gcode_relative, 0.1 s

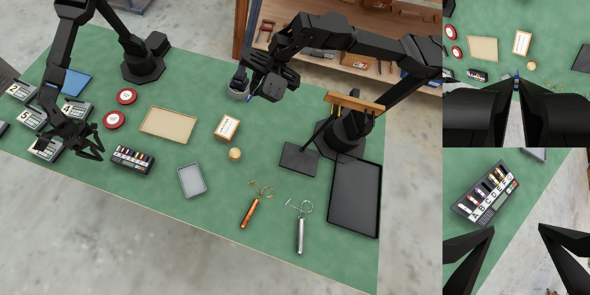R 530 -290 131, 23 54 -81, 53 63 57, 61. L 230 110 310, 15 -30 -94, -12 94 -32, 5. Camera 603 176 779, -37 -16 -92, -41 91 1

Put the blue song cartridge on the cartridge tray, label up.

T1 G91 G1 X-8.8 Y20.8 Z10.9 A3.0 B1.5 C-0.9 S56.6
T2 G91 G1 X2.7 Y-4.4 Z0.5 A-1.5 B-0.9 C-0.4 S0.0
